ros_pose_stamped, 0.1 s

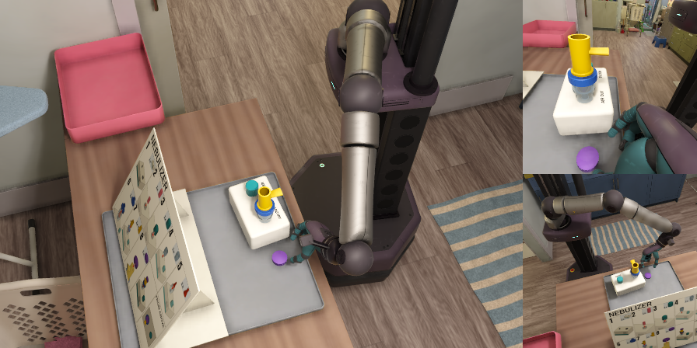R 328 500 69, 53 -8 -84, -16 -99 0, 31, tips 15 15 124, 15 78 125, 6 44 74, -10 40 66, -21 39 60. Base. Camera 488 1184 1345, -7 -58 -81, -99 13 -1
pose: {position: {x: 0.3277, y: 0.4996, z: 0.0685}, orientation: {x: 0.957, y: -0.078, z: 0.278, w: 0.020}}
gripper: {position: 0.0306}
thumb: {thumb_x: 0.0151, thumb_y: 0.0154, thumb_z: 0.1241}
index: {index_x: 0.0148, index_y: 0.0784, index_z: 0.1252}
middle: {middle_x: 0.0064, middle_y: 0.0436, middle_z: 0.0743}
ring: {ring_x: -0.0100, ring_y: 0.0404, ring_z: 0.0661}
little: {little_x: -0.0215, little_y: 0.0387, little_z: 0.0597}
base: {forward: 0.0000, left: 0.0000, turn_left: 0.000}

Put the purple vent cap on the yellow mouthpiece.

pose: {position: {x: 0.3335, y: 0.4983, z: 0.0583}, orientation: {x: 0.957, y: -0.077, z: 0.280, w: 0.024}}
gripper: {position: 0.0308}
thumb: {thumb_x: 0.0149, thumb_y: 0.0156, thumb_z: 0.1241}
index: {index_x: 0.0148, index_y: 0.0783, index_z: 0.1251}
middle: {middle_x: 0.0064, middle_y: 0.0436, middle_z: 0.0738}
ring: {ring_x: -0.0100, ring_y: 0.0406, ring_z: 0.0661}
little: {little_x: -0.0210, little_y: 0.0392, little_z: 0.0594}
base: {forward: 0.0000, left: 0.0001, turn_left: 0.000}
